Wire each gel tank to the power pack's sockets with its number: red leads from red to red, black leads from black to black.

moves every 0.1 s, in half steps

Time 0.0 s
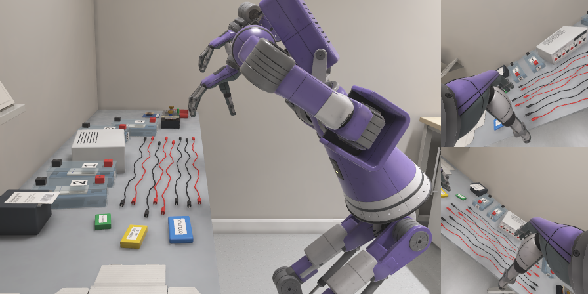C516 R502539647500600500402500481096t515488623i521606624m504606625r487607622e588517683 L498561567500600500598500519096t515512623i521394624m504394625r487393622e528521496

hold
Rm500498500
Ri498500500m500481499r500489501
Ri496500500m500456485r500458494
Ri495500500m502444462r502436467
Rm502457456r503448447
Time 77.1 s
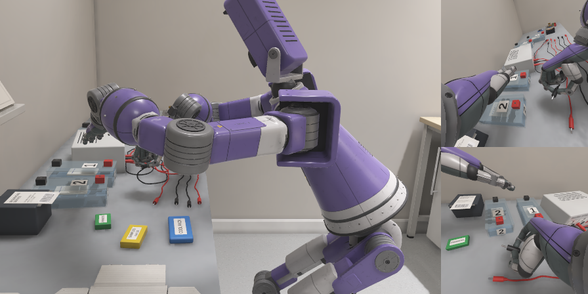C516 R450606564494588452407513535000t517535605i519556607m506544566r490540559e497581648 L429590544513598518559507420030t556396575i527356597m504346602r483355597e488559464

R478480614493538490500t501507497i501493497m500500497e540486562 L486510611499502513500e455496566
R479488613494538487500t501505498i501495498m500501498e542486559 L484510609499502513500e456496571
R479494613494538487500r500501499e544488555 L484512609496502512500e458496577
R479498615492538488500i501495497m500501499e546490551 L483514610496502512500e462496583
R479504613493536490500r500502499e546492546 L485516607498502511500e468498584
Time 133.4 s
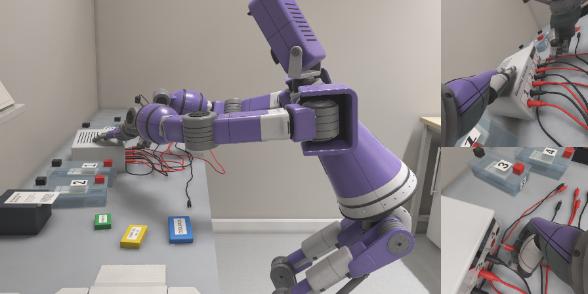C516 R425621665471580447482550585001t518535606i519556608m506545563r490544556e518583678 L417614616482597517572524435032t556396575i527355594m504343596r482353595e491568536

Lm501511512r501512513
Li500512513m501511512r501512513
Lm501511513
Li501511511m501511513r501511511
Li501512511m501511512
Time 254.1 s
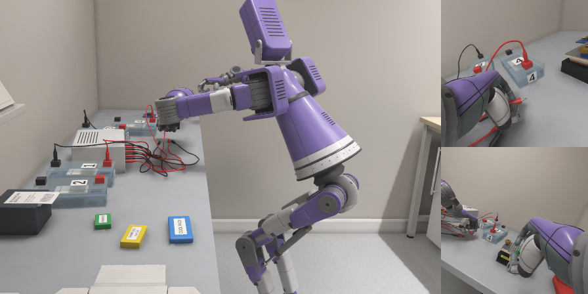C516 R483590803462583458414452484010t517529607i518565608m507544574r490540566e586578798 L445620734498595533599506490000t518465605i519444607m506457570r490460562e458575642

L485456496473520521500m500500497r500500497e493454514
L482458495473520521500m500500497r500499497e495458513
L482460495474520522500e496462512
L479462495474520522500m500500497r500499497e497462509
L477462494473520521500
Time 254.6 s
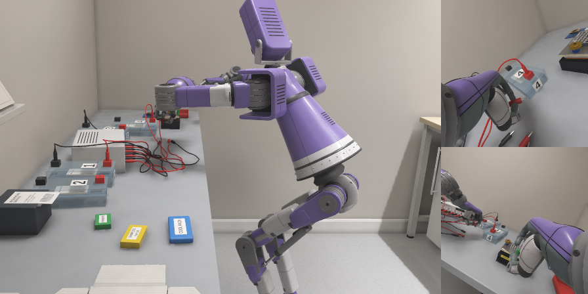C516 R483590803462583458414452484010t517529607i518565608m507544574r490540566e586578798 L440608732481598509592521467000t518465606i519444607m506456566r490459558e457564645

L476464492473520521500
L473466492473520521500m500499498r500499499
L469472490473520521500
L468476488474520522500
L467480486476520521500
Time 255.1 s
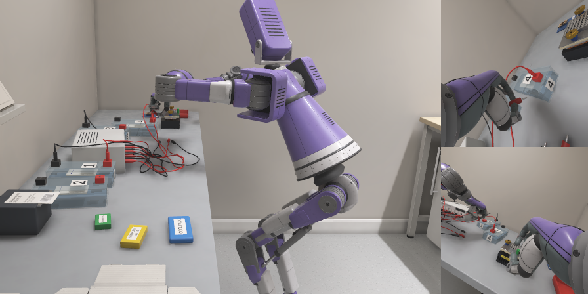C516 R483590803462583458414452484010t517529607i518565608m507544574r490540566e586578798 L431599729463592491579527445001t518465606i519444607m506455563r490457556e457556645

L464482486475520520500e501476490
L464486486475520520500e501476487
L463490484474520522500e501480487
L460494484474520522500
L460496484473520521500
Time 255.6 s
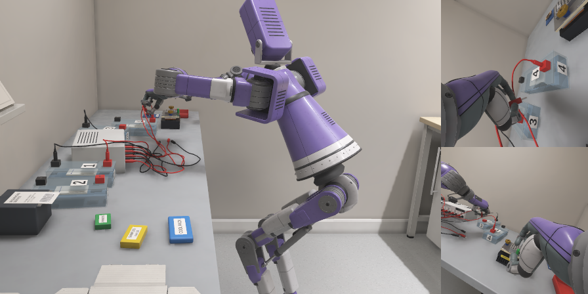C516 R483590803462583458414452484010t517529607i518565608m507544574r490540566e586578798 L421596725443579479562525426001t518465606i519444607m506455563r490457556e457551642

L461494485475520520500
L463498484475518520500
L460500484474520522500
L459498482474520522500
L461496481473520521500e502486482
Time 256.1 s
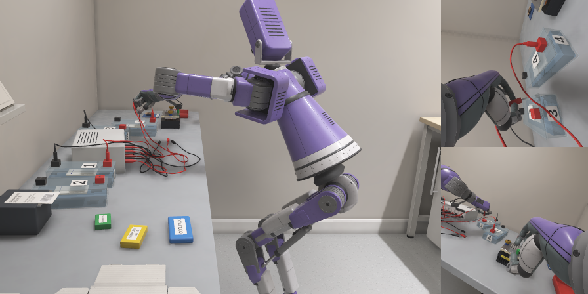C516 R483590803462583458414452484010t517529607i518565608m507544574r490540566e586578798 L410594720425561474543516411001t518465606i519444607m506455563r490457556e457550638

L461496481475520520500
L459500482475520520500
L456508481477518520500
L466518485483514514500
L478528488488508508500
